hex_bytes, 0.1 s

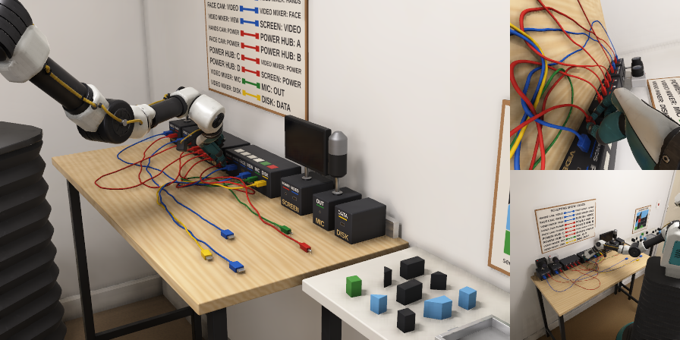R -107 553 1786, 46 83 30, -56 0 83, 0, tips 17 36 123, 16 56 124, 7 45 63, -10 43 56, -22 42 51. Base. Camera 600, -1 31 95, 100 3 0

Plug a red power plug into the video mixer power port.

7E97FD8097FA8047F8FFF800800800800800800800800800800800800800800800800800800
